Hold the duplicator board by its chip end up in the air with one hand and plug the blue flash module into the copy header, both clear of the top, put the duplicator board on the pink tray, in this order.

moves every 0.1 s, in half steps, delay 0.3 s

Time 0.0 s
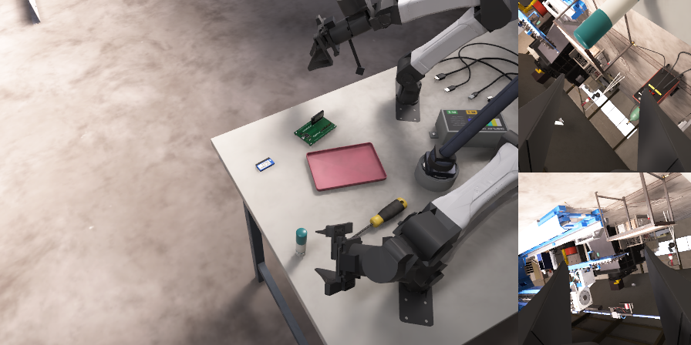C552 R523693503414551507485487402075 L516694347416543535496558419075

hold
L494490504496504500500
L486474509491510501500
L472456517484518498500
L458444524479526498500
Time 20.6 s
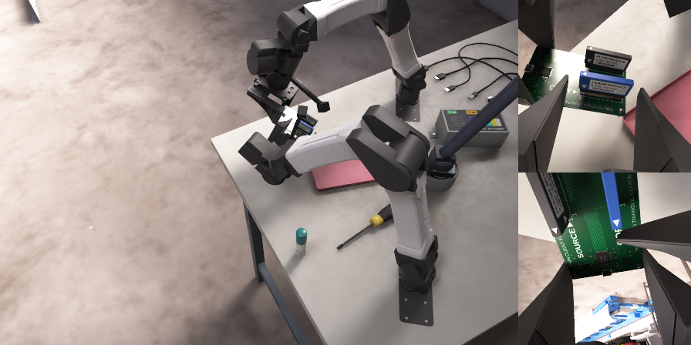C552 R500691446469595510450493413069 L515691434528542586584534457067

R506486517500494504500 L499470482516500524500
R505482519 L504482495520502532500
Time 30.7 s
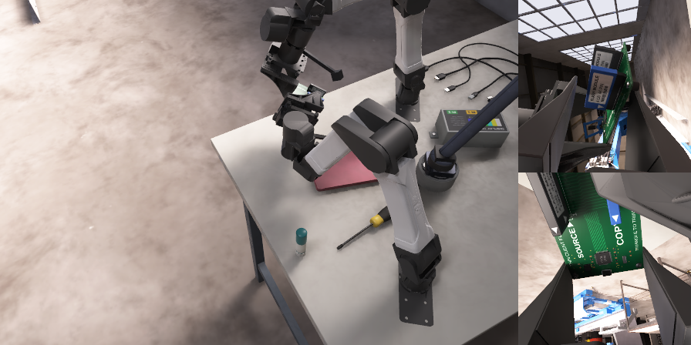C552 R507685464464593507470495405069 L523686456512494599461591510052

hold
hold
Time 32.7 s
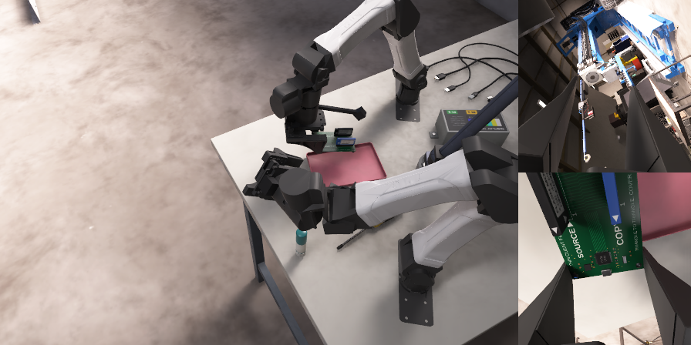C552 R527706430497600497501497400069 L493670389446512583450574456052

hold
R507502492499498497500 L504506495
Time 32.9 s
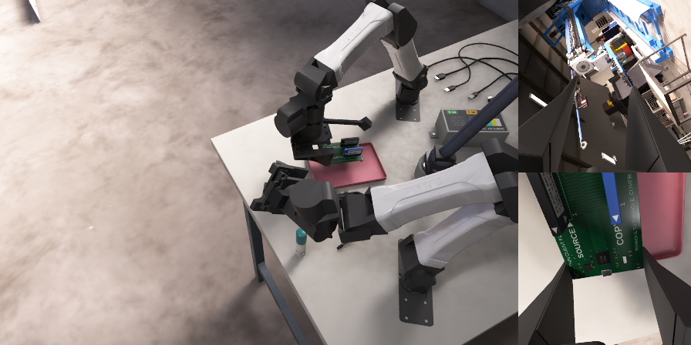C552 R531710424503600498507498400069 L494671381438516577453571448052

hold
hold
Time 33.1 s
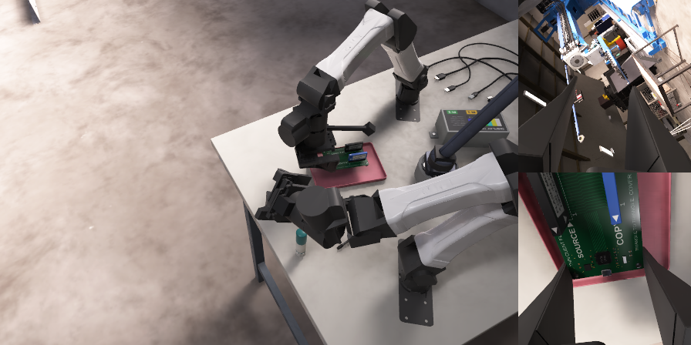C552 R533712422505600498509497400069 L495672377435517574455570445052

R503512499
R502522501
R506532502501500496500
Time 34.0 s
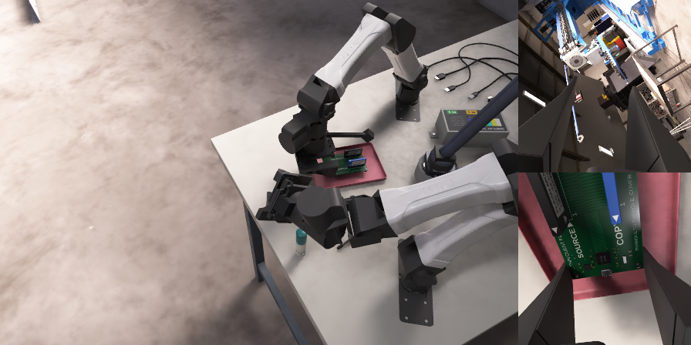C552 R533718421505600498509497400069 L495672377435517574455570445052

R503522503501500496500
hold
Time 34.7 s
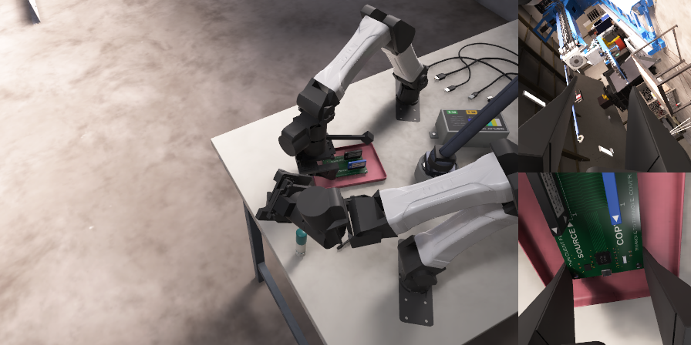C552 R533719421505600497509497400069 L495672377435517574455570445052

hold
R501516503
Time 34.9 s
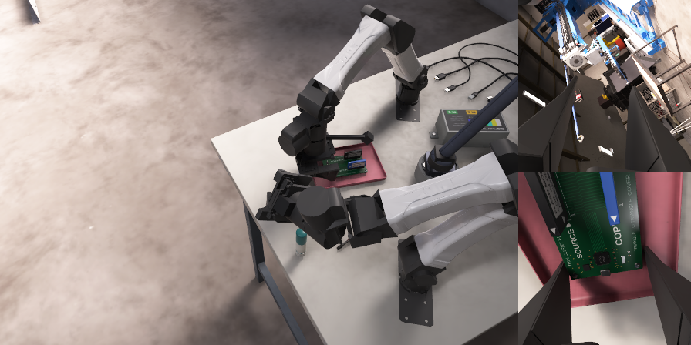C552 R533719421505600497509497400075 L495672377435517574455570445052

R501508503501500498500
R498496499500500500500
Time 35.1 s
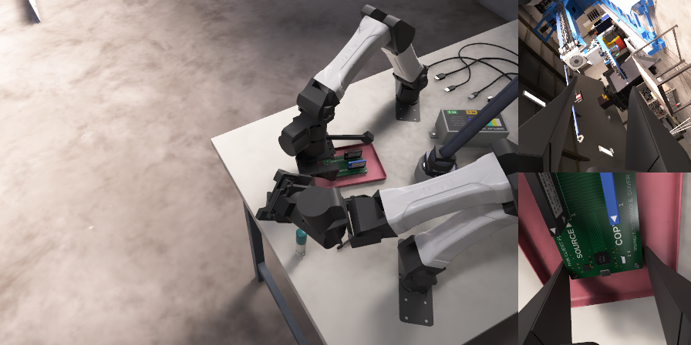C552 R533719421505600497509497400075 L495672377435517574455570445052

R497480497497500503500
R494452498493500506500
R493424497490500509500
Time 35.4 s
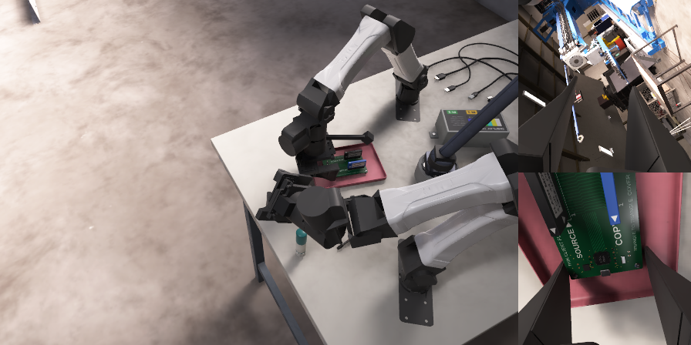C552 R533719421505600497509497400075 L495672377435517574455570445052

R491396494488500513500
R491384494487500512500
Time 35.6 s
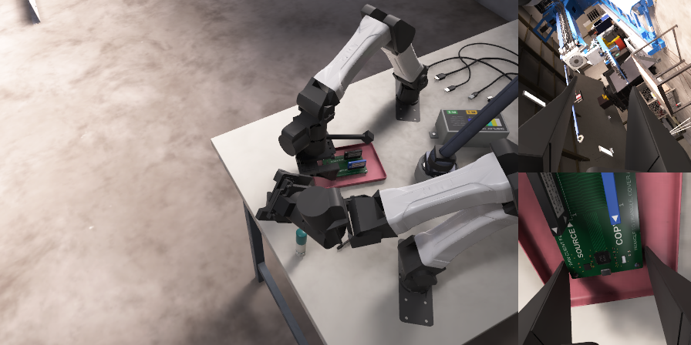C552 R533718421506600497509497400075 L495672377435517574455570445052

R494396498489500511500
R497418501493500508500
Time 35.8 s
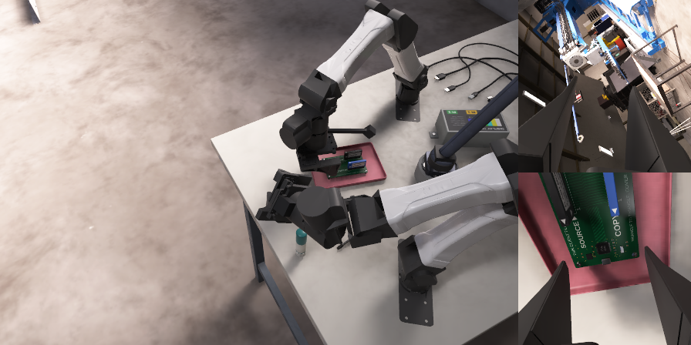C552 R533712421504600495509495401075 L495672377435517574455570445052

R499448504494500504500
hold
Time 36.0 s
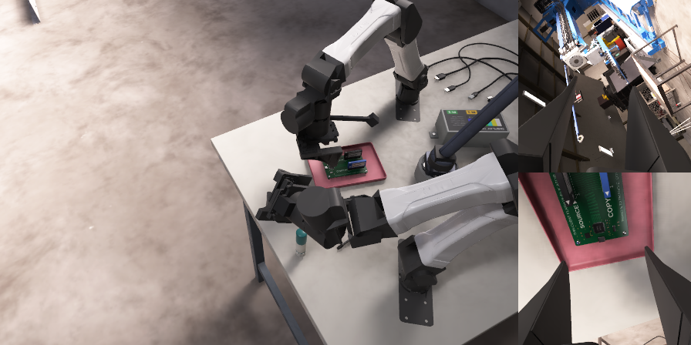C552 R532701421500600491509491401075 L495672377435517574455570445052

R499484502497500503500
hold
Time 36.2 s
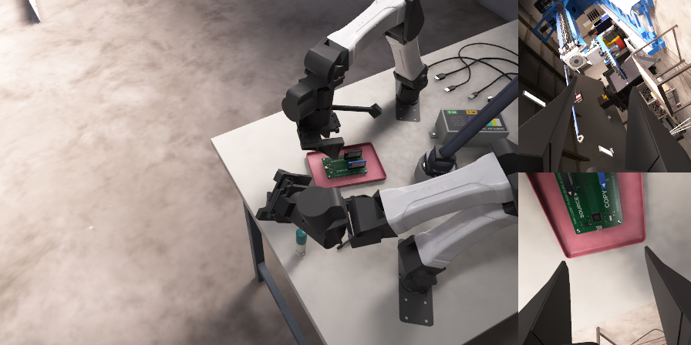C552 R532695421498599490510490401075 L495672377435517574455570445052

hold
hold
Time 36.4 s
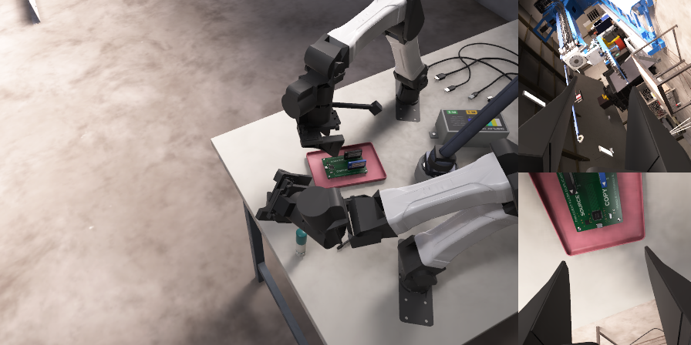C552 R532694421498599490510490401075 L495672377435517574455570445052

hold
hold
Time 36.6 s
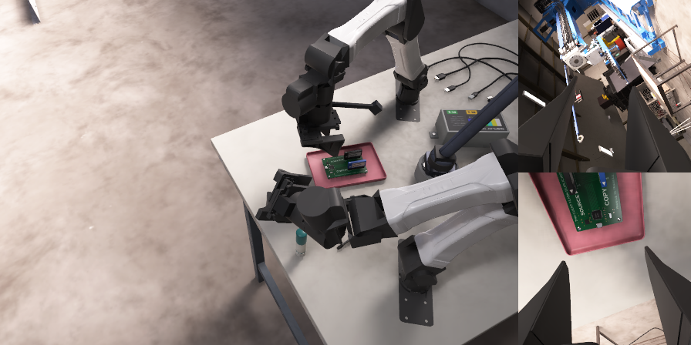C552 R532694421498599489510490401075 L495672377435517574455570445052

hold
hold
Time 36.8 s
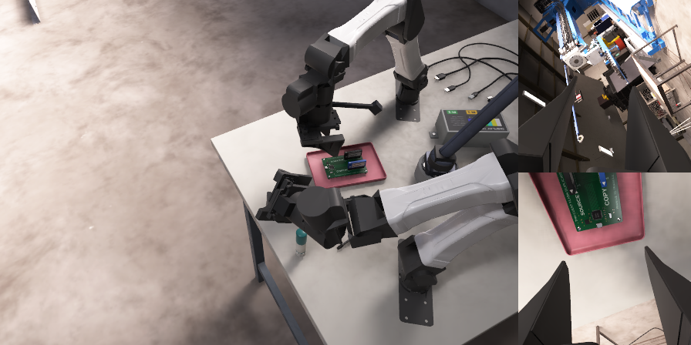C552 R532694421498599489509490401075 L495672377435517574455570445052

hold
hold
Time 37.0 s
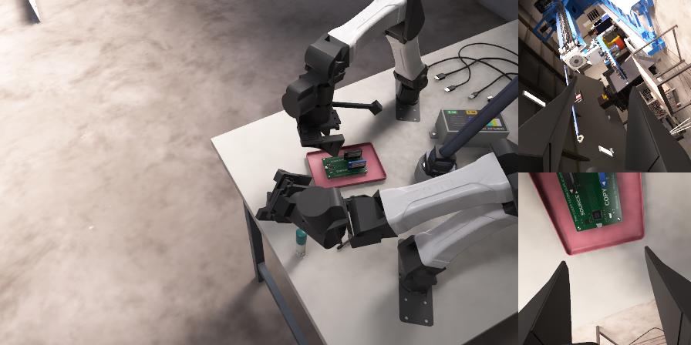C552 R532694421498599489510490401075 L495672377435517574455570445052

hold
hold
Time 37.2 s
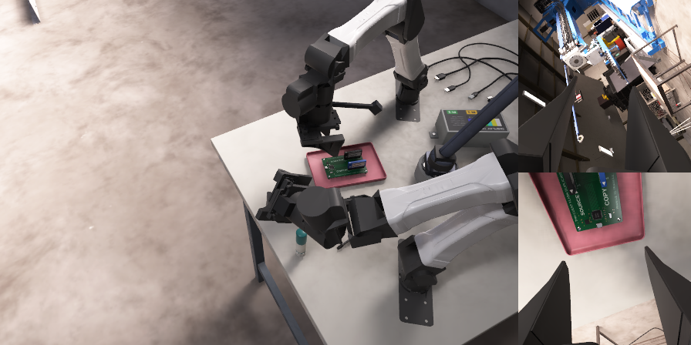C552 R532694421498599489510490401075 L495672377435517574455570445052

done
